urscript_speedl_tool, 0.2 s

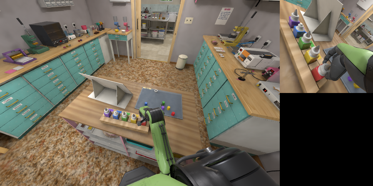R 24 595 330, 0 100 0, -33 0 94, 11, tips 1 27 123, 24 62 124, 6 45 74, -10 41 66. Base. Head -17 46. Camera 709, 0 72 70, 100 0 0

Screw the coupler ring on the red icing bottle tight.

speedl(in_tool([0.000, 0.000, 0.000, 0.00, 0.00, 0.00]), a=5)
rq_move(255)
set_thumb([0.014, 0.002, -0.004])
set_index([-0.009, 0.001, -0.002])
set_middle([0.000, 0.000, 0.000])
set_ring([0.000, 0.000, 0.000])
set_base([0.000, 0.000, 0.00])
set_head([0.00, 0.00])
